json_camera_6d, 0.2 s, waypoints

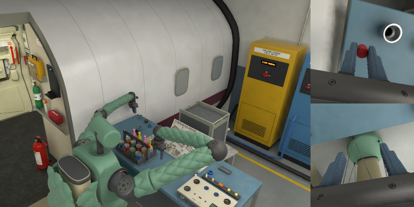R 21 380 1899, -3 89 46, 70 34 -62, 60. L -224 88 2809, 12 80 59, 70 35 -62, 19. Base. Camera 1447, 3 -89 -46
{"right": {"position": [0.021, 0.380, 1.899], "rotation": [0.709, -0.306, 0.635, 0.705, 0.341, -0.622], "gripper": 0.060}, "left": {"position": [-0.224, 0.088, 2.809], "rotation": [0.700, -0.484, 0.525, 0.705, 0.348, -0.618], "gripper": 0.019}, "base": [0.000, 0.000, 0.000]}

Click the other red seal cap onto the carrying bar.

{"right": {"position": [0.021, 0.380, 1.899], "rotation": [0.703, -0.307, 0.642, 0.711, 0.338, -0.616], "gripper": 0.060}, "left": {"position": [-0.226, 0.074, 2.773], "rotation": [0.696, -0.480, 0.534, 0.708, 0.339, -0.619], "gripper": 0.000}, "base": [0.000, 0.000, 0.000]}
